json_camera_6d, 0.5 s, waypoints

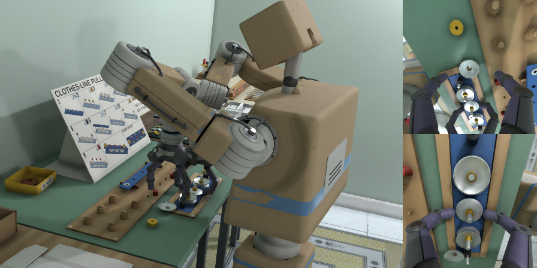R -20 175 1434, -9 94 32, 94 19 -27, 49, tips 0 -34 133, 0 32 133. L -92 158 1309, -10 94 32, -83 -25 50, 92, tips 0 57 146, 0 -52 147. Base. Camera 635, 9 -94 -32
{"right": {"position": [-0.020, 0.175, 1.434], "rotation": [0.315, -0.278, 0.907, 0.944, 0.187, -0.271], "gripper": 0.049, "thumb": [0.000, -0.034, 0.133], "index": [0.000, 0.032, 0.133]}, "left": {"position": [-0.092, 0.158, 1.309], "rotation": [-0.550, 0.217, -0.807, -0.830, -0.254, 0.497], "gripper": 0.092, "thumb": [0.000, 0.057, 0.146], "index": [0.000, -0.052, 0.147]}, "base": [0.000, 0.000, 0.000]}

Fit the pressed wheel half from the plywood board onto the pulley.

{"right": {"position": [-0.023, 0.144, 1.432], "rotation": [0.315, -0.278, 0.908, 0.944, 0.186, -0.271], "gripper": 0.060, "thumb": [0.000, -0.037, 0.134], "index": [0.000, 0.039, 0.137]}, "left": {"position": [-0.092, 0.159, 1.309], "rotation": [-0.764, 0.138, -0.630, -0.638, -0.304, 0.707], "gripper": 0.064, "thumb": [0.000, 0.042, 0.146], "index": [0.000, -0.038, 0.146]}, "base": [0.000, 0.000, 0.000]}
